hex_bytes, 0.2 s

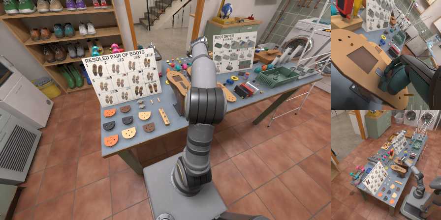R 219 372 542, -7 100 1, 93 6 35, 4, tips 14 26 91, 16 49 92, 5 38 54. Base. Head -22 50. Camera 552, 0 77 64, 100 0 0

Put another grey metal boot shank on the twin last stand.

8017FF804800800800E637FE7E480280081A802800800800800800800800800
